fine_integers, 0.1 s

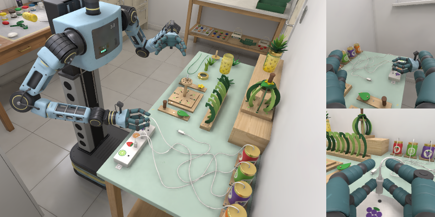R 443 -189 92, 92 40 3, 39 -92 5, 14, tips 18 -16 131, 19 15 131, -19 9 130, -19 -12 130. L 407 95 299, 38 -92 -7, -92 -38 -6, 112, tips 19 66 131, 19 -66 131, -19 -66 131, -19 66 131. Base. Camera 783 -818 794, -29 69 -66, 89 44 7
44268,-18915,9242,-19738,-4627,-20581,1442,1829,-1559,13114,1857,1503,13078,-1857,909,13040,-1857,-1248,13033,40745,9486,29913,15332,-10959,14866,11170,1857,6612,13103,1857,-6615,13100,-1857,-6615,13100,-1857,6616,13100,0,0,0

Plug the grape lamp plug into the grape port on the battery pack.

44355,-19077,8486,-20013,-4197,-20974,1462,1827,-1574,13079,1857,1516,13077,-1857,-3805,7865,-1857,3658,8060,40734,9489,29917,15325,-10964,14877,11170,1857,6612,13103,1857,-6616,13100,-1857,-6616,13100,-1857,6616,13100,5,4,4
